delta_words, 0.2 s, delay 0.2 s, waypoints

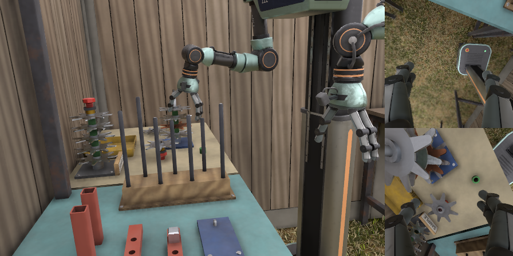R -47 248 1200, -19 98 10, 88 22 -42, 113, tips 0 -66 146, 12 64 147, -12 64 147. L 337 234 666, 0 100 1, -36 -1 93, 126, tips 0 75 145, 12 -74 147, -12 -74 147. Base. Camera 422, -1 25 97, 100 5 0

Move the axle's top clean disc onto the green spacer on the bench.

R left 33 up 29 away 52 tipnear 2 cw 8 tipright 1t500500500i500500500m500500500 L left 1 away 1 tipaway 0 B500499500
